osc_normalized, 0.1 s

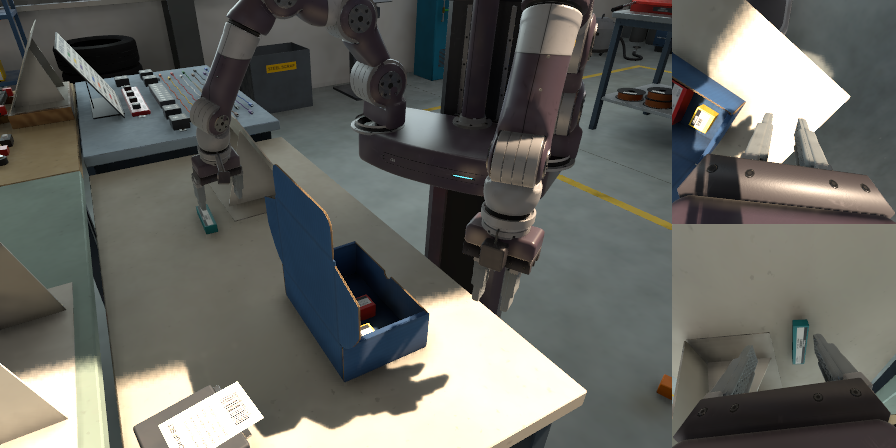R 373 -432 898, -13 -25 -96, 93 -37 -4, 80. L 420 235 939, -1 -1 -100, 0 100 -1, 32. Base. Camera 996 377 1404, -68 -52 -52, -59 81 -3

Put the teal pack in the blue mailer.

[0.025, -0.072, -0.014, -0.014, -0.010, -0.054, -0.69, 0.000, -0.002, 0.000, 0.000, 0.000, 0.000, 0.31, 0.000, 0.000, 0.000]
